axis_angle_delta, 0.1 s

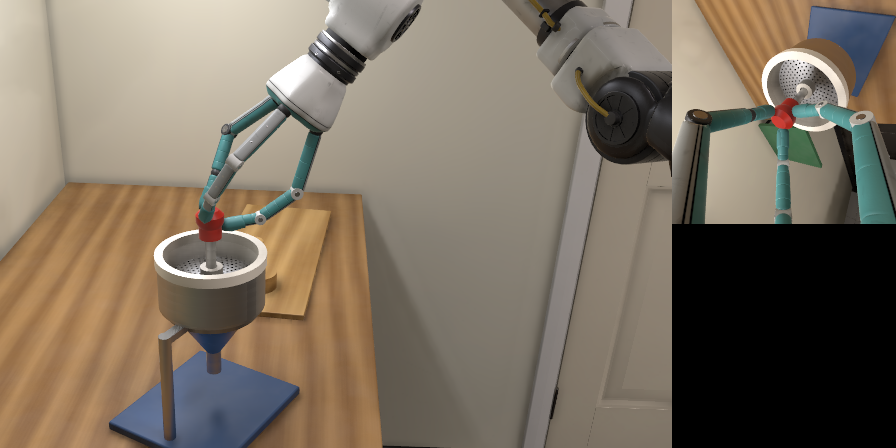R 517 -404 265, 56 -22 -80, -2 96 -28, 23, tips 0 -19 198, 15 9 198, -16 8 199. Base. Camera 849 322 617, -51 -75 -41, -84 55 5

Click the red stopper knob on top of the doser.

position: 0.0 -0.1 -0.6; rotation: 0.42 0.91 0.01 0.5; gripper: 0.8; thumb: 0.1 1.8 -0.6; index: -2.2 -1.3 -0.9; middle: 2.4 -1.1 -1.0
base: 0.0 0.0 0.0
